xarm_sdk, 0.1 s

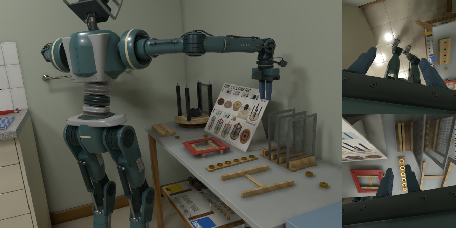R 154 -754 1012, 1 1 -100, -59 -81 -1, 25. L 359 266 1166, 0 0 -100, 30 -95 0, 91. Base. Camera -1091 -924 1251, 87 43 -23, 43 -90 -8
right.set_servo_cartesian([153.6, -754.4, 1011.8, -179.5, 0.0, -35.9])
right.set_gripper_position(191)
left.set_servo_cartesian([358.8, 265.8, 1165.5, -179.9, -0.2, 17.6])
left.set_gripper_position(700)
base.move(0.0, 0.0, 0.0)

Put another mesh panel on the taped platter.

right.set_servo_cartesian([120.0, -784.9, 1004.2, -180.0, -0.2, -41.6])
left.set_servo_cartesian([358.9, 265.7, 1165.5, -179.9, -0.2, 17.6])
base.move(0.0, 0.1, 0.0)
